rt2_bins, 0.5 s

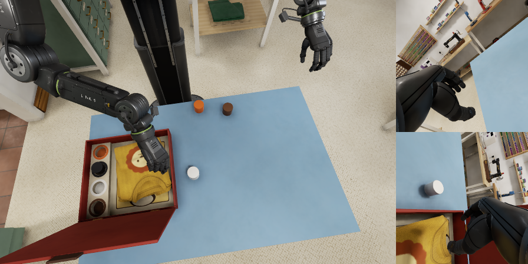R 493 -19 917, 29 -31 -91, 72 69 -1, 31, tips 13 10 104, 12 69 105, 5 37 62, -8 34 55, -18 32 50. L 237 509 1003, 25 6 -97, -95 -19 -26, 40, tips 12 -13 104, 18 -66 105, 3 -66 105, -10 -66 102, -23 -68 92. Base. Camera 666 118 1529, -40 1 -91, 11 99 -4

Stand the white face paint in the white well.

0 137 181 118 127 129 134 158 128 128 128 128 128 128 128 128 128 128 128 128 128 128 128 128 128 128 128 128 128 128 128 128 128 128 128 128 128 128 128 128 128 128 128 128 128 128 128 128
